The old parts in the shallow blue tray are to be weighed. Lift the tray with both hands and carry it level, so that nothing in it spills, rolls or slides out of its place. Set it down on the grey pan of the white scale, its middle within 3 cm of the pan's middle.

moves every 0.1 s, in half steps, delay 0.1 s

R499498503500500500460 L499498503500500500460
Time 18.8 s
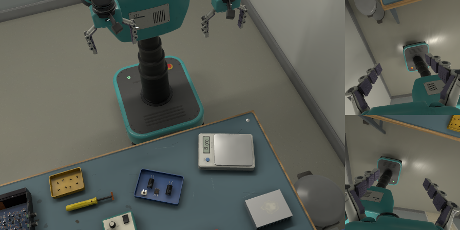C557 R443712454500600500404500470116e417610549 L533728484500600500405500470116e505611567

R500498500500502500460 L497498499498502501460
R500498496500504500460 L497498493496504502460
R503500483498506501460 L491498476494506501460
R506504464496510500460 L484500450489510501460
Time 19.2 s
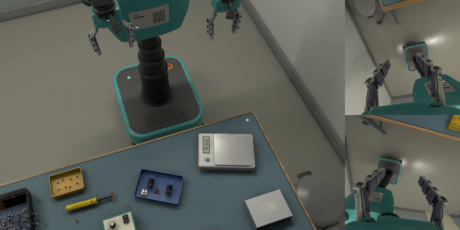C557 R443712454500600500404500472083e417610548 L533728483499600499404499472065e505611567

R509508443496512500460 L472502420487512501460
R512512426496514500460 L465504397486514502467
R513516414496514500475 L461504382486514502500
R513518410496514500500 L458506376486514502500
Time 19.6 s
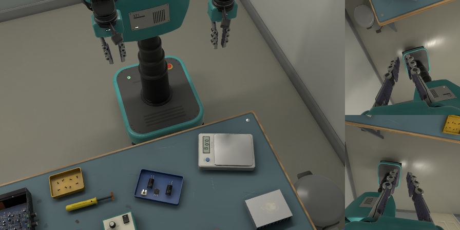C557 R445714443500600498402499479023e419611541 L528729469498600492402497479018e506613561

R514520412496514500500 L455506375484514503500
R514520412496514500500 L455506375483514501500
R514522412496514500500 L455506375483514501500
R514522412496514500500 L457508374483514501500
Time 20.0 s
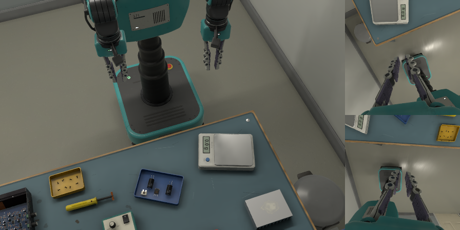C557 R448718427499600496401499487018e423615527 L521731446497599484401494487018e506617548

R514524412494514501500 L457508374483514501500
R514526412494514501500 L457508374483514501500
R515526414494514501500 L457508374482514499500
R515526414496514500500 L457510374484514499500
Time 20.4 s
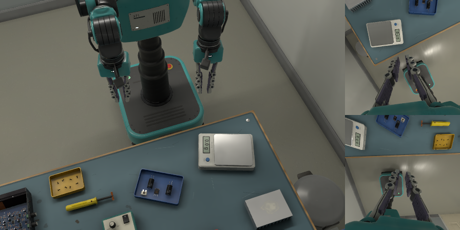C557 R450723411498600494400498496018e426622513 L513733424494597476400493497018e506624535

R515528414496514500500 L457510374484514499500
R513530414495514498500 L457510374482512499500
R514532416495514498500 L457512374482512499500
R514532416493514499500 L458512376482512499500
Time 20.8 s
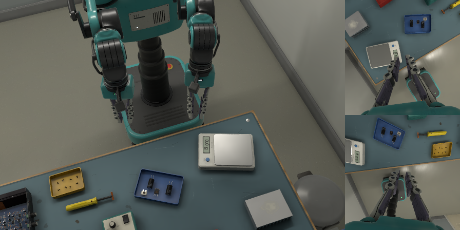C557 R453729396498600492400498505018e429631501 L506735402493594468400494505018e504634522

R515532418494514501500 L458512376481514498500
R515534418494514501500 L459512378481514498500
R514534425495514498500 L463514387483512497500
R512532435495514498500 L467512401483512497500
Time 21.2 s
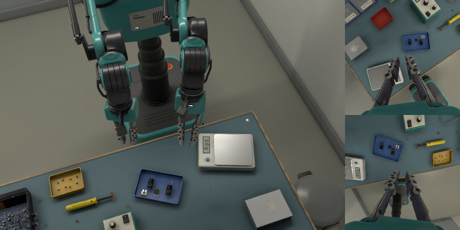C557 R455735381497599489401499513018e432643489 L498738380491591459401496514018e502648510

R509526452495512498500 L475510421483512497500
R508518465496510500500 L482506442486510498500
R506510480 L489502463488506499500
R504504489497504499500 L495498480
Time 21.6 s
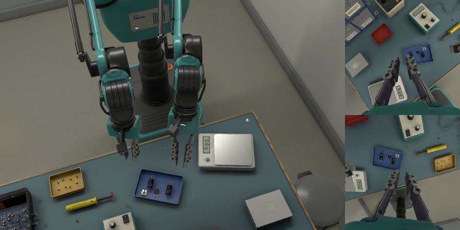C557 R457740372497599487402500520018e433653482 L494741366490588453402499520018e500663502

R503500497 L498496492496502500500
hold
hold
hold
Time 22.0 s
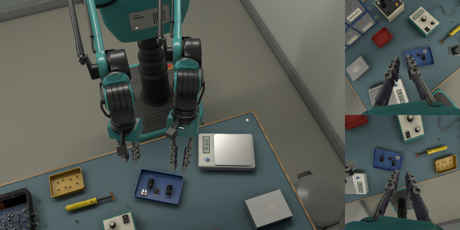C557 R457741370497599487402500521018e433656481 L493741364489587451402500522018e500666501

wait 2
L503494505
R503492505
L503494505
hold
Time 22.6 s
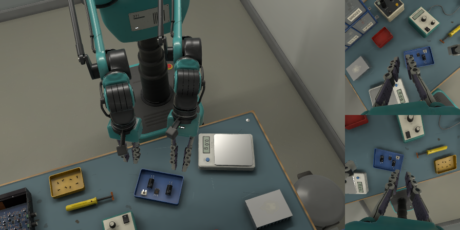C557 R457741371497599487402500521018e433655481 L493740364489587451402500522018e500665501

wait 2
R501500502 L502498504
R501508502e501524493 L502506504e502526495
R499522503e502538495 L502522504e502542495
R499538503e502554495 L501540502e501560493
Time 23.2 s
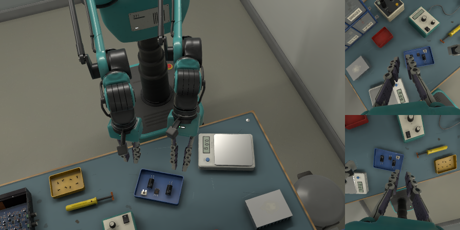C557 R457741371497599487402500521018e433656481 L493741364489587451402500521018e500665501

R501554502e503564492 L501554502e501570493
R502558504e503568492 L501558502e501572493
R502558504e504568494 L501556502e501572493
R502550504e504566494 L502550504e501568493
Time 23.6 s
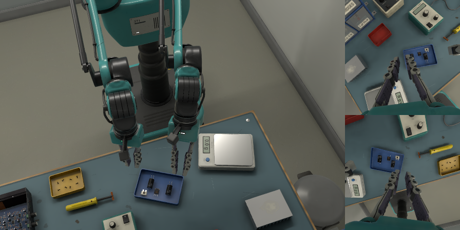C557 R457750371497599487402500521018e433664481 L493750364489587451402500521018e500674501

R502548504e504566494 L502548504e502568495
R501548502e502566495 L502550504e502568495
R501548502e502564495 L501550502e501568493
R501546502e502562495 L501546502e502564495
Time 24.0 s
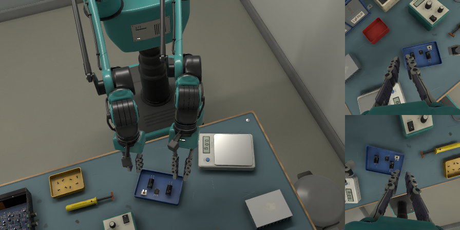C557 R457760371497599487402500521018e433673481 L494759364489587451402500522018e500683501

R501544502e502560495 L501542502e502562495
R502540504e502558495 L502538504e500560496
R502528504e501554497 L502528504e501556497
hold
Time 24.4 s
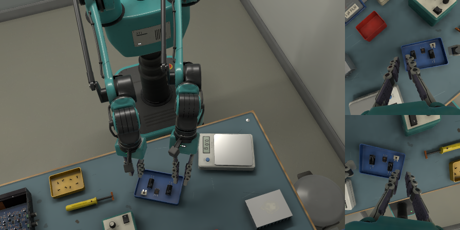C557 R457768371497599487402500521018e433682481 L494768364489587451402500521018e500692500

hold
hold
R499498503
hold
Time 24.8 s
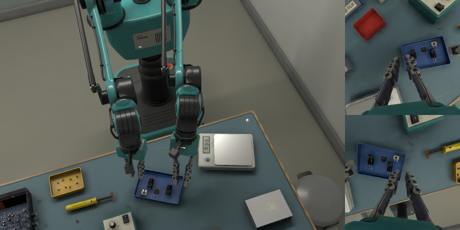C557 R457770371497599487402500521018e433685482 L494770364489587451402500521018e500695501

hold
R501498502 L499500503
R502506504 L500506504
R502516504 L502516504
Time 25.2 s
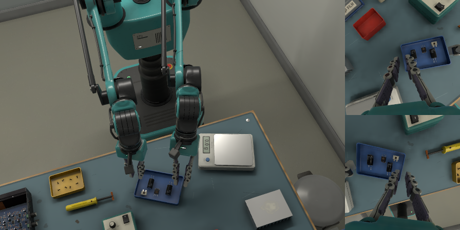C557 R457771371497599487402500521018e433685481 L494770364489587451402500521018e500695501

R503530503498500501500 L503530503
R503540503 L503540501
R503542503 L501542502
R502536504 L501536502
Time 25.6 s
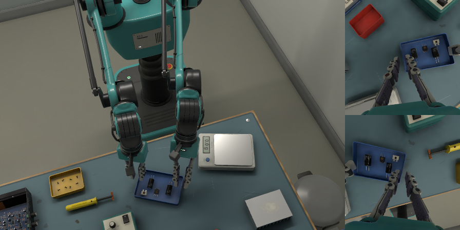C557 R457775371497599486402500521018e434686481 L494775364489586451402500521018e500697500

R500524504 L500524504
R500512504 L502512504
hold
hold
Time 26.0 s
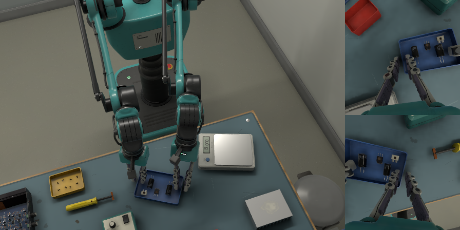C557 R457781371497599486402500521018e434688480 L494781364489586451402500521018e500699499

L501498502
hold
R501496502
hold
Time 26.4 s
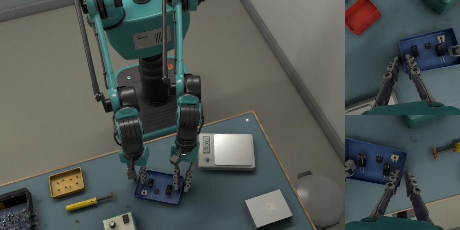C557 R457781371497599486402500521018e434688480 L494781364489587451402500521018e500700499

R501496502501500502482 L502496504500500500482
hold
hold
L501496502
hold
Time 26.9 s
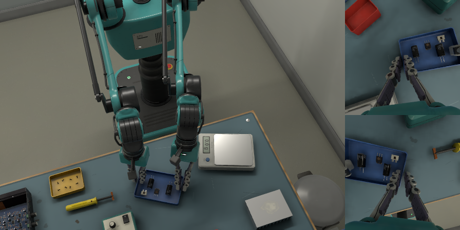C557 R457781371496599486402499521004e434689479 L494781364489587451402500521001e500700499

hold
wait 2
R501494502 L501494502
R501490502 L501490502
R501478502 L501480502
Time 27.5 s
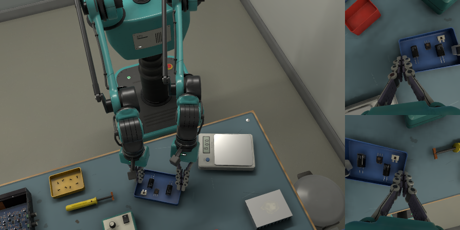C557 R457781371497599486402500522001e434689479 L494781364489587451402500522001e500700499

R502468504 L500468504
R502454504 L500456504
R502448504 L500448504
R502448504 L501448502
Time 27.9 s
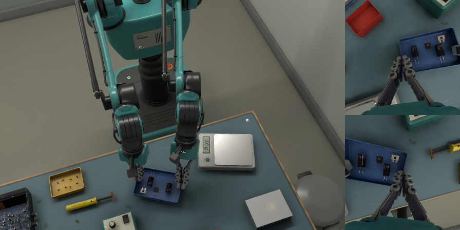C557 R457776371496599487402499521001e434687480 L494776364489587451402500521001e500698500

R501456502 L501454502
R501468502 L501468502
R501478502 L501480502
hold
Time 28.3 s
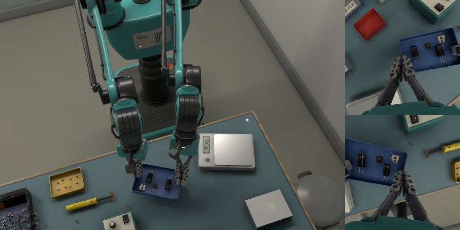C557 R457769371497599487402499522001e434685482 L494769364489587451402500521001e500695501

hold
hold
R502496504498500501500 L502496504
hold
R507494506 L505496506498500501500
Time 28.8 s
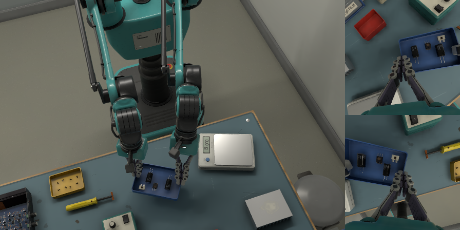C557 R457769371496599486402499522001e434685482 L494769364489587451402500521001e500695501

R510494507499500503500 L510496507499500503500
R516494510 L516496510
R524496513499500503500 L522496514
R533496518 L533496518
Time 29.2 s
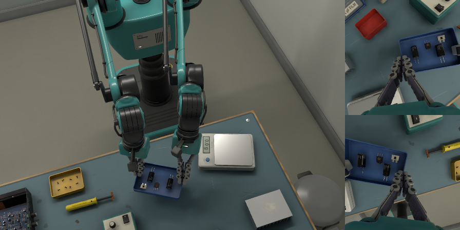C557 R459769372495599486402498522001e435684482 L495769365488586451402499521001e501693502

R541496523 L541496523
R550496527 L550496527
R559496532 L559496532
R570496536 L570496536
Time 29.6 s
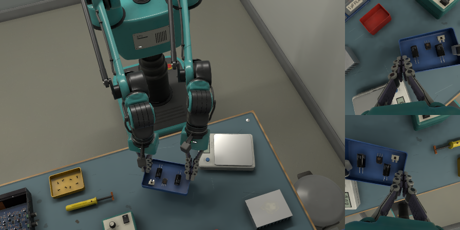C557 R466769375495599486402498522001e437682484 L503769368488586450402499522001e504689504

R578496541499498498500 L578494539
R586496544 L585494545501500497500
R590496547501498497500 L590494547
R593496549 L593494549503500497500
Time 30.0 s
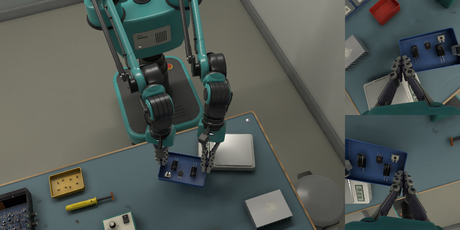C557 R480769382495599485402499522001e442680487 L516769375488586450402499522001e509683507

R596498550501498497500 L595494548
R598498549501498497500 L595494548503500497500
R595498548501498497500 L593496547
R590496547501498497500 L588496547
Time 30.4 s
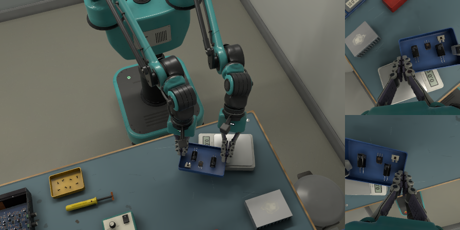C557 R497769390497599486402500521001e449680490 L533768383490587451402501522001e516678512

R584496543 L582496544503500497500
R576496540 L575494538
R567498535 L567496535
R556498531 L555498529502500499500
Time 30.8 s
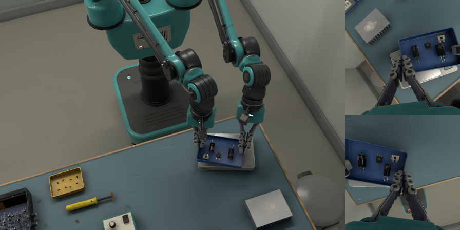C557 R511769397498599487402500521001e455682493 L547768390491587451402502522001e521675515

R548500526 L548500526
R536502521 L536502521
R530506517 L527506516
R518510511 L518510511500500500500
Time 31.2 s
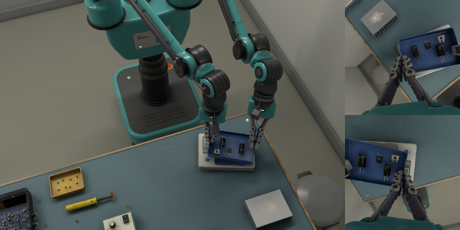C557 R520770402498599487402501521001e459683495 L556769395491587452402502522001e525675517

R512512508496498502500 L512512508
R507510506 L507514506499500503500
R504508505 L502512504
R499506503 L499508503
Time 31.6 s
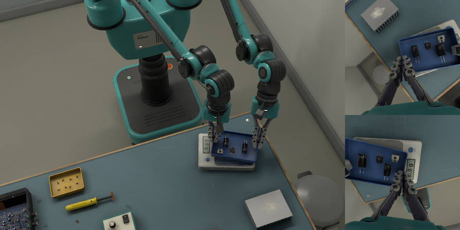C557 R522772403497599486402500521001e461685495 L559772396490587451402501521001e527676517

R498504501498500501500 L496504502
R498502501 L496502502
hold
hold
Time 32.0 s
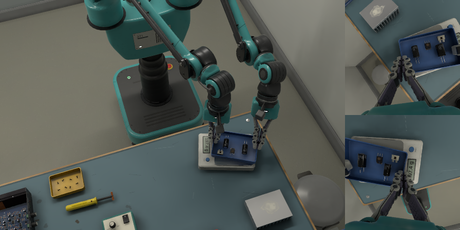C557 R522773403497599486402500521001e461685495 L559773396490586451402500521001e528676517

L498496501500500500500
hold
hold
hold
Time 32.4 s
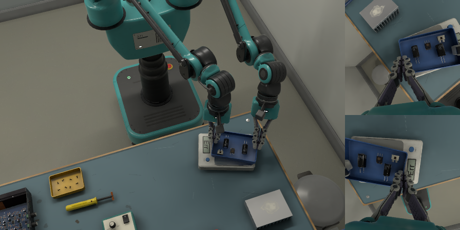C557 R522773403497599486402500521001e462686495 L559773396490586451402500521001e528676517

R498498501500500500512 L498496501500500500512
hold
hold
hold
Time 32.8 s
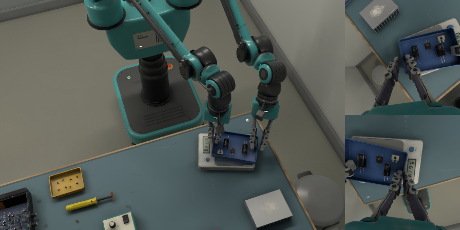C557 R523774403497599487402500521013e462686495 L559773396489586451402500521018e528677517

hold
R496490502 L496492502
R496482502 L496484502
R496454502 L496458502
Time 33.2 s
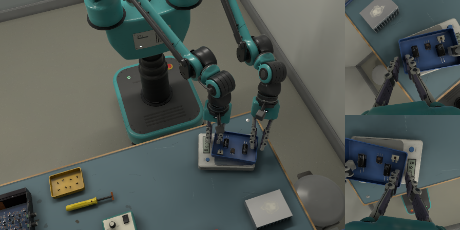C557 R522773403497599486402500521018e462686495 L559773396489586451402500521018e528676517

R495424504 L497428503
R488398512 L498402510
R478386523 L499390518
R462396537 L501396535
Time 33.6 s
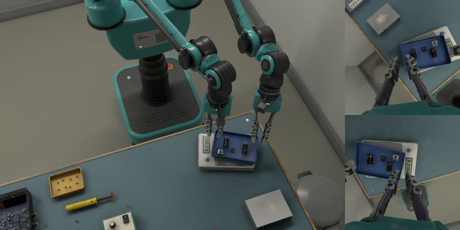C557 R522760404497599486402500521018e460681497 L559761397489587451402500521018e526672520

R450416550 L501412550500500500500
R454444548 L501438550
R466468536 L502462539
R482486519 L503482521
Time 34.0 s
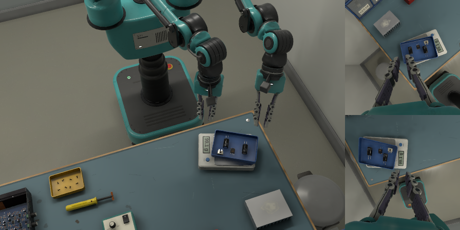C557 R514747411497599486402500521018e454668505 L559747404489587451402500521018e524663528

R492494506
hold
L496496502
R497496503
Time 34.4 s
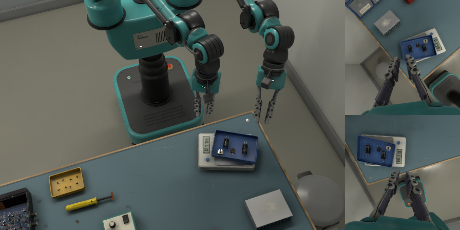C557 R513746413497599486402500521018e452665507 L560746406489587451402500521018e524661530

hold
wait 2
R496498500 L496496500
L494496501
hold
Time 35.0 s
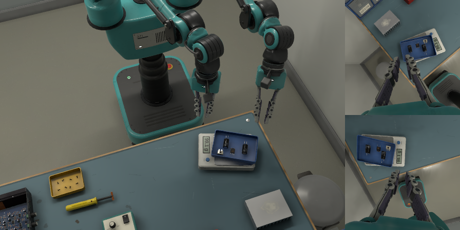C557 R513746413497599486402500521018e452665507 L559746406489587451402500521018e524661530

hold
hold
hold
hold
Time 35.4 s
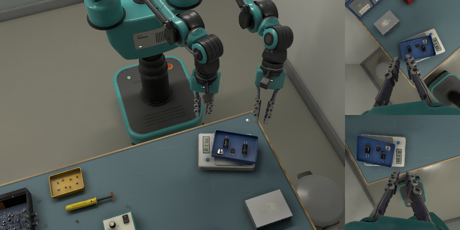C557 R513746413497599486402500521018e452665506 L559746405489587451402500521018e523661530

hold
hold
hold
hold
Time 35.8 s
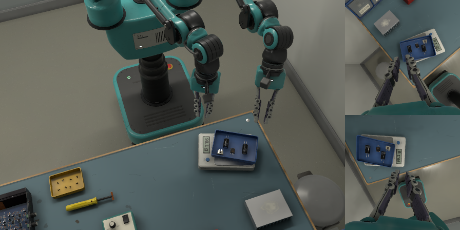C557 R513746413497599486402500521018e452665506 L559746406489587451402500521018e523661530

hold
hold
hold
hold
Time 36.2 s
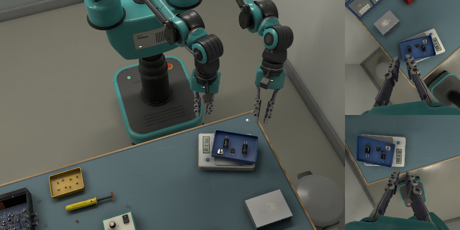C557 R513746413497599486402500521018e452665506 L559746406489587451402500521018e523661530

done
